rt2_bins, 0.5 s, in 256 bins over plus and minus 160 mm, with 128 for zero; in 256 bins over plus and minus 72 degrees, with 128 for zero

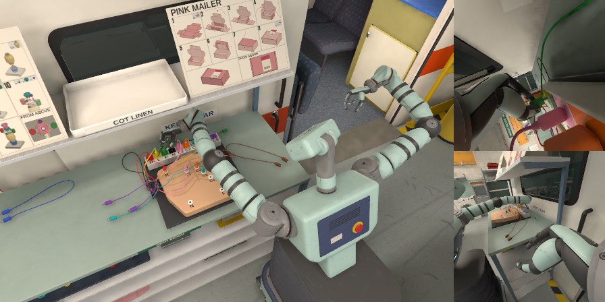R 432 -362 199, -51 57 -64, 74 67 0, 16, tips 13 19 104, 13 59 105, 5 37 62. L 699 446 81, -62 64 -45, -68 -73 -10, 3, tips 13 -27 104, 13 -47 105, 6 -37 53. Base. Camera -224 565 1096, 58 -28 -76, -44 -90 -2

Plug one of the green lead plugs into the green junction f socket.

0 128 128 128 128 128 128 203 128 128 128 128 128 128 128 128 128 129 127 127 128 128 128 255 130 117 122 131 139 121 128 128 128 128 128 128
